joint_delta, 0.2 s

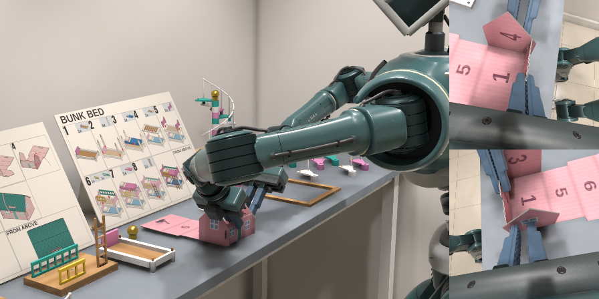R joints 82 42 -107 108 -90 28 -20, 433 -19 847, 13 69 -71, 98 -17 1, 12. L joints 82 45 -103 100 -63 46 -62, 426 69 849, -11 -64 -76, -98 17 -1, 1. Torso joints 363. Base. Camera -176 1537 1409, 38 -89 -24, -92 -39 0

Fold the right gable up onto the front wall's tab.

R499496501498500497502500 L501496498500497500505499 B500500500
